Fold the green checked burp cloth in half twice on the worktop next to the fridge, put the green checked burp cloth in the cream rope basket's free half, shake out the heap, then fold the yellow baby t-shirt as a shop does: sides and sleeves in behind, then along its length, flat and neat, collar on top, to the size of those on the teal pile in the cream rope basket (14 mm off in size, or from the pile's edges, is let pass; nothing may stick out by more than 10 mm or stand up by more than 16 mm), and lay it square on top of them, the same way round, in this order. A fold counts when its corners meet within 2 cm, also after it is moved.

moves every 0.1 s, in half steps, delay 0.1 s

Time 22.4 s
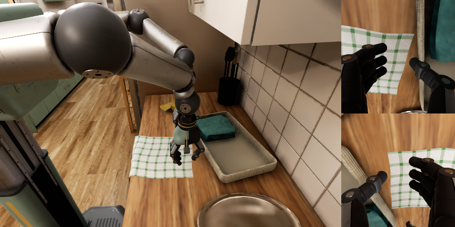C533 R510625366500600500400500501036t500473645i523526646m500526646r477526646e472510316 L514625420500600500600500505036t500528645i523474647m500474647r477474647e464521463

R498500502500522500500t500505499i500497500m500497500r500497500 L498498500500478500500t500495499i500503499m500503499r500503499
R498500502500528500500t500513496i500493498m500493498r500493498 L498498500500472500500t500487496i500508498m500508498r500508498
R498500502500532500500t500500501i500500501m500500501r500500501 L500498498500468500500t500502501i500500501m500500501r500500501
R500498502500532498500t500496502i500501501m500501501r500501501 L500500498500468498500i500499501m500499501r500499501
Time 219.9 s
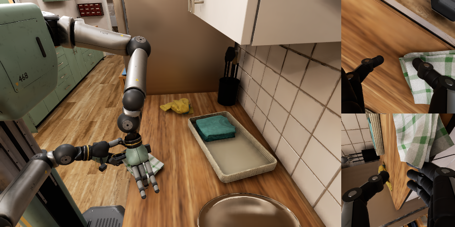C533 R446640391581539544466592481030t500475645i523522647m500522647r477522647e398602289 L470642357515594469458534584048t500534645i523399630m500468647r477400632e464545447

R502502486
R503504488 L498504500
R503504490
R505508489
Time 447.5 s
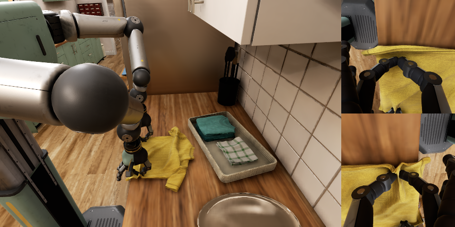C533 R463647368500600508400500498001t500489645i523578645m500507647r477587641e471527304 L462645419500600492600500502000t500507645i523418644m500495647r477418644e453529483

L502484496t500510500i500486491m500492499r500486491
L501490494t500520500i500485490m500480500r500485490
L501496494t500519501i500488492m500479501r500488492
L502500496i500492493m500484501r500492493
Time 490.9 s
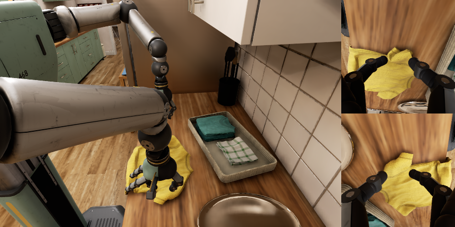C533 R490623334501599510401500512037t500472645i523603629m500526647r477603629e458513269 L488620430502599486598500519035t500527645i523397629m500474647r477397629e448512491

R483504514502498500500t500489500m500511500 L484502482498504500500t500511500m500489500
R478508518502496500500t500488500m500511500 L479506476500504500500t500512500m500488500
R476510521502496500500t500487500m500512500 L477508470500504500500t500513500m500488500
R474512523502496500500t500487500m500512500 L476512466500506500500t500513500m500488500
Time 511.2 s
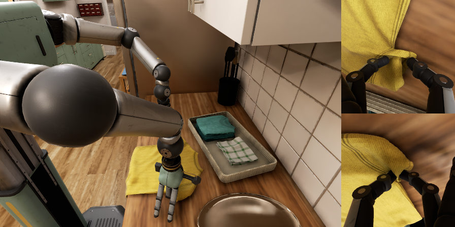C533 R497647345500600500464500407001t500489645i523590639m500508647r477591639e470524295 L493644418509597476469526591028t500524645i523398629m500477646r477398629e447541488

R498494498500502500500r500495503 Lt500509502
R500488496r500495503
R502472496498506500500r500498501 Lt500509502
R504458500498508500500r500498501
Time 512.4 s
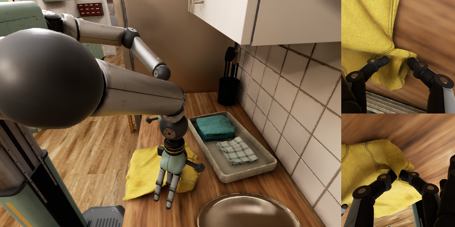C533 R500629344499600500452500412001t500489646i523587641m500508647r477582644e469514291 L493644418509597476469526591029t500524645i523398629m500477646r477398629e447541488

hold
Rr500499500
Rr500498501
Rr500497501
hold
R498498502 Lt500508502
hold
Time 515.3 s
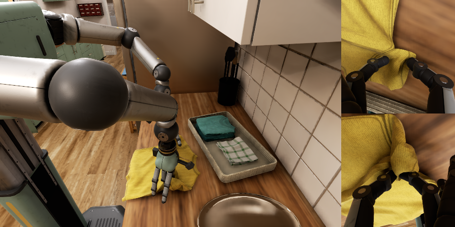C533 R493644358500600500457499410001t500489646i523587641m500508647r477577645e471525304 L493644418509597476469526591028t500523644i523398629m500477646r477398629e446541488

R496502500500498500500
hold
hold
R500500498 Lt500507502
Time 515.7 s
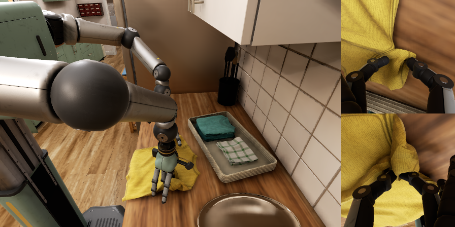C533 R493645358500600499458499409001t500489646i523587641m500508647r477577645e471526304 L493644418509597476469526591028t500523644i523398629m500477646r477398629e446541488

R499500492
R500500486502500500500
R502500478
R503500468500498500500
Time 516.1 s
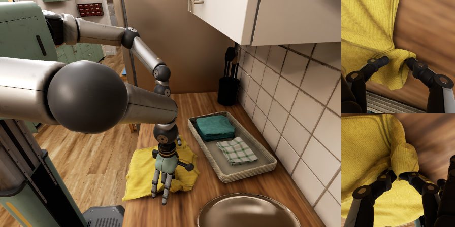C533 R494645356500600500458500409001t500489646i523587641m500508647r477577645e471526303 L493644418509597476469526591028t500523644i523398629m500477646r477398629e446541488

R504500463
R506500461502498500500
R504500463502496500500 Lt500508502
R504500463500496500500e491506469
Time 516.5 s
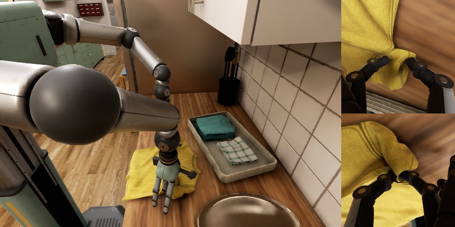C533 R495645348500600501459501409001t500489646i523587641m500508647r477577645e470525297 L493644418509597476469526591028t500523644i523398629m500477646r477398629e446541488

R502500466500496500500e493510475
R503500470e494506479 Lt500508503
R502500480500498500500
R500500486
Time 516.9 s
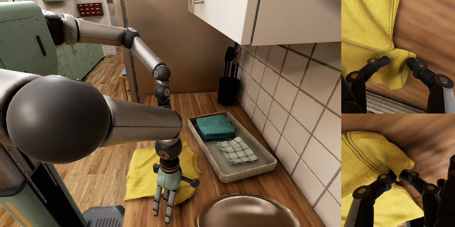C533 R496646341500600501462501408001t500489646i523587641m500508647r477577645e468526291 L493644418509597476469526591029t500524645i523398629m500477646r477398629e446541488

hold
hold
hold
R498498500 L496500502
L494502503t500508501
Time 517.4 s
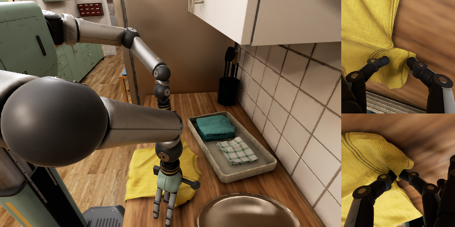C533 R496646340500600501462501407001t500489646i523587641m500508647r477577645e468526289 L493644418509597476469526591028t500524645i523398629m500477646r477398629e446541488

L494500505
L494494505t500506500
L496488504
L498482502m500498500
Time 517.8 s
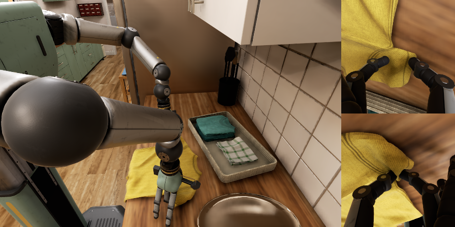C533 R496646340500600501462500407001t500489646i523587641m500508647r477577645e468525289 L493643418509597476469526591033t500528646i523398629m500477646r477398629e446541489

L498478500t500502499m500494500
L498480498t500504499m500491500
L498486498502508500500t500506499m500489500
L500490496502518498500t500509499m500488500
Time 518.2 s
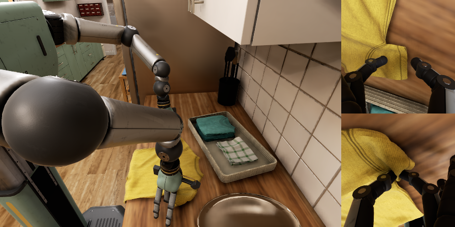C533 R496646340500600500462500407001t500489646i523587641m500508647r477577645e468525289 L493640419509597476469526591039t500531646i523398629m500474646r477398629e446539490

L499492492504526498500t500511500m500488500
L501492490506532497500t500512500m500488500
L500492484508536495500t500513500m500488500
L500494480506536495500t500513500m500488500
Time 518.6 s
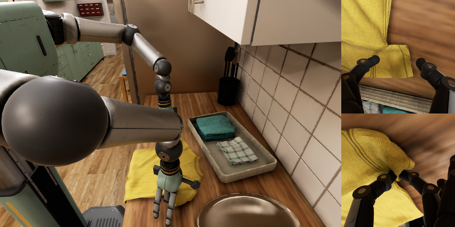C533 R496646340500600500462500407001t500489646i523587641m500508647r477577645e468525289 L493638417506597477486524596065t500542645i523398629m500459647r477398629e448537488

L499492476506536497500t500513500m500488500
L499492474506536497500t500511500m500490500e530482463
L501494470506536495500e530482461
L503494468506534495500e528490459
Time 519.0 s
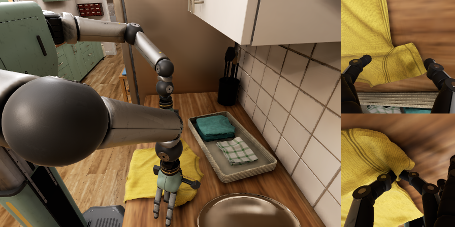C533 R496646340500600500462500407001t500489646i523587641m500508647r477577645e468525289 L493636413503598480514519597093t500556645i523398629m500445647r477398629e453535482

L501494468508534495500
L500494466508534495500
L500496466506536497500
L500496466506536497500
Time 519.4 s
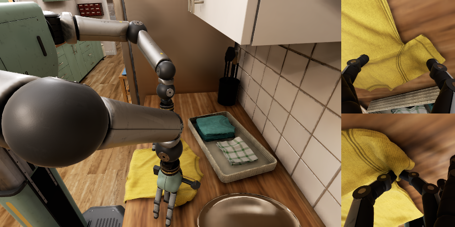C533 R496646340500600501462500407001t500489646i523587641m500508647r477577645e468526289 L494635405502599485539513591099t500559645i523398629m500442647r477398629e459532473

L500496466506534495500
L500496466506534495500
L501498468506534495500
L499498468506536495500
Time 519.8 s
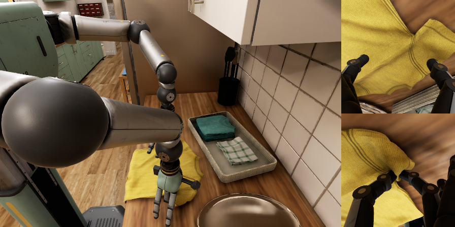C533 R496646340500600501462500407001t500489646i523587641m500508647r477577645e468526289 L495635398500599489563508578099t500559645i523398629m500442647r477398629e463531464

L499498470506536497500
L499498474506534497500
L497500474506532497500
L497504476504530498500
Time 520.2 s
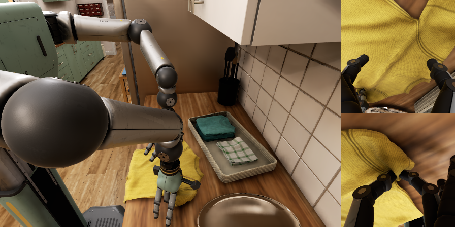C533 R496646340500600501462500407001t500489646i523587641m500508647r477577645e468526289 L495635391500600493581504559099t500559645i523398629m500442647r477398629e466529455

L499506476504528500500
L499510476504528500500
L500512478502528500500e507498455
L498516478502530500500
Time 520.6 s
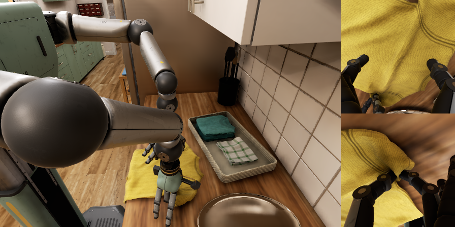C533 R496646340500600501462500407001t500489646i523587641m500508647r477577645e468526289 L495637386500600497592501539099t500559645i523398629m500442647r477398629e467529446

L498516478504528500500
L496516480504526500500
L498512484502522498500
L499510488502516498500
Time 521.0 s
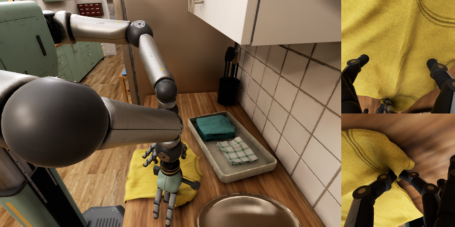C533 R496646340500600501462500407001t500489646i523587641m500508647r477577645e468525289 L495640381499600499598501519099t500559645i523398629m500442647r477398629e468529437

L497506492502512500500
L498502496
L498500500500502500500
hold
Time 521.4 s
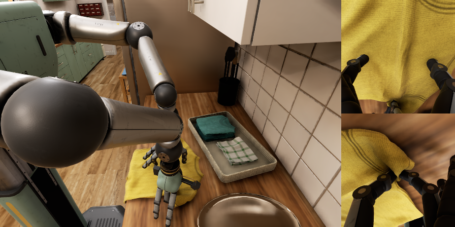C533 R496646340500600501462500407001t500489646i523587641m500508647r477577645e468525289 L495642379500600501600500510099t500559645i523398629m500442647r477398629e468529434

hold
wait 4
L496502502
L496506502
L498510502
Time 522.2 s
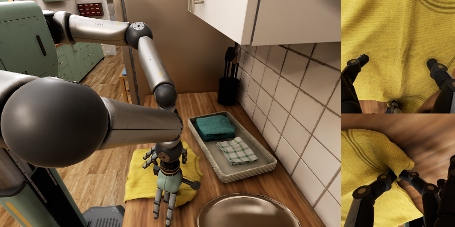C533 R496646340500600501462501407001t500489646i523587641m500508647r477577645e468525289 L495643379500600501600500510099t500559645i523398629m500442647r477398629e468530434

L498510502
L496508500
L496504500
L498502502
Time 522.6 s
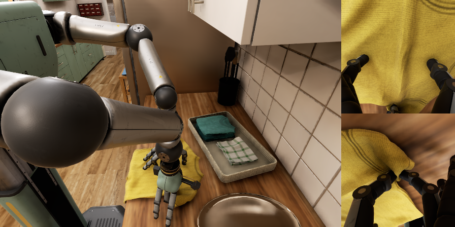C533 R496646340500600501462500407001t500489646i523587641m500508647r477577645e468525289 L495645379500600501600500510099t500560645i523398629m500442647r477398629e468531433

hold
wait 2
Lt500502500m500497500
L500500502t500503500
L502500502t500504500m500496500
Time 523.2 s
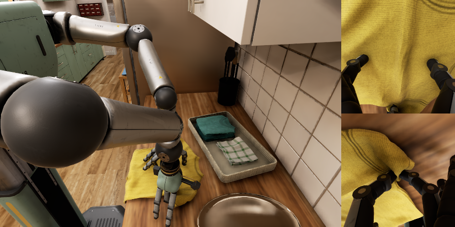C533 R496646340500600501462501407001t500489646i523587641m500508647r477577645e468525289 L495645379500600501600500510101t500560645i523398629m500441647r477398629e468532433

Lt500505499m500496499
L502500502t500505499m500496499
L502502502t500506499m500495500
L502500502m500498500
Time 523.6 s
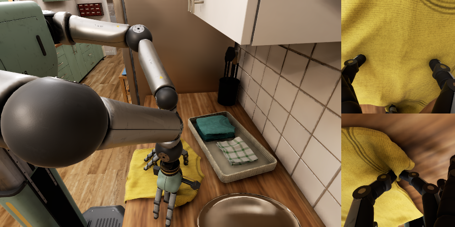C533 R496646340500600501462500407001t500489646i523587641m500508647r477577645e468525289 L496645379500600501600500510110t500564645i523398629m500437646r477398629e468532433

L502500502t500506499m500497500
L502500502t500504499m500499500
L502500502t500506499m500497500
Lm500497500
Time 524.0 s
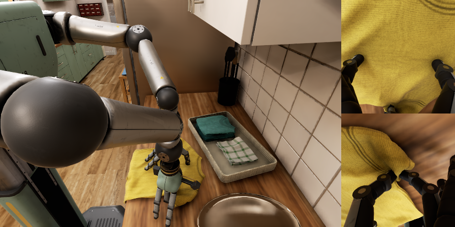C533 R496646340500600501462501407001t500489646i523587641m500508647r477577645e468525289 L497645379500600501600500510116t500568644i523398629m500434646r477398629e468532432

Lt500505500
L498500500m500498500
Lt500501501
Lt500499501
hold
Lt500498501m500500501
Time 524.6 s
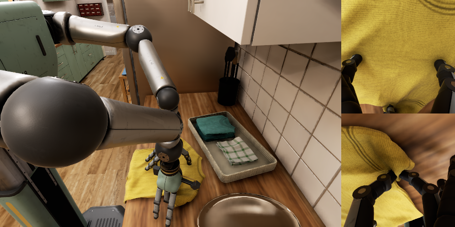C533 R496646340500600501462501407001t500489646i523587641m500508647r477577645e468525289 L497645379500600501600500510124t500572645i523398629m500431646r477398629e468532432

hold
Lt500498501
R498500500 Lt500496501m500505501
R498504500 Lt500492502i500505504m500511502r500505504
R498506502 Lt500489503i500506505m500516503r500506505
Li500506505r500506505
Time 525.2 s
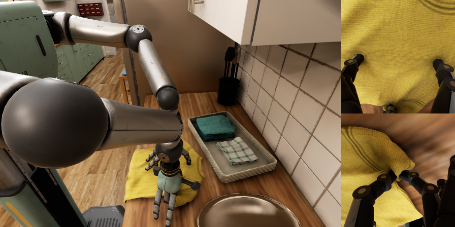C533 R496647340500600501462501407001t500489646i523587641m500508647r477577645e468526289 L497645379500600501600500510117t500570645i523400631m500435648r477400631e468532432

R496500500t500510496i500501499m500486494r500503499 Lt500493502i500506505m500509502r500506505
R496498496t500505497i500507495m500493496r500512494 Lt500496500i500506505m500503500r500506505
Rt500500499i500511491m500500499r500516491 Lt500498500i500507505m500500499r500507505
R498498496t500496499i500510493m500505499r500517489 Lt500499499i500504503m500499499r500504503
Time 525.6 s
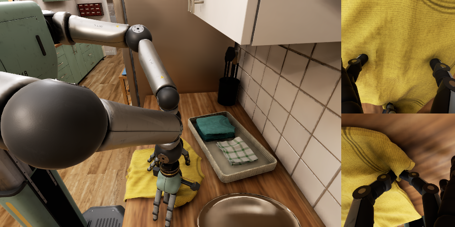C533 R495647340500600501462501407002t500489645i523590639m500508647r477584642e468526289 L497645379500600501600500510107t500565646i523406637m500440649r477406637e468532432

R495498494t500499500i500510492m500502500r500514490 Li500499499r500499499
R495496494t500495500m500506500r500511492 Lt500498499
R496496496t500498500m500503500 Li500496497r500496497
R498498496t500495500i500502498m500505500 Lm500500499
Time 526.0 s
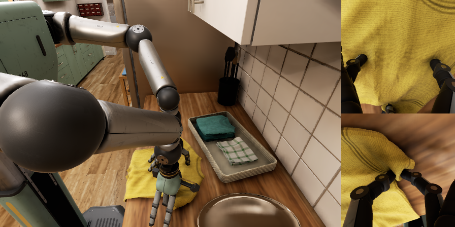C533 R495647338500600501462501407009t500486645i523601631m500512647r477601631e467526288 L498645379500600501600500510108t500565645i523407637m500439648r477407637e468532432

R496498496t500498500m500502500r500501499 Lt500499500i500497497r500497497
R496498496t500495500m500505500 Li500497497r500497497
R496498496t500497500i500503497m500502500 Lt500498500i500496497r500496497
R496498496t500495500m500505500 Lm500501500
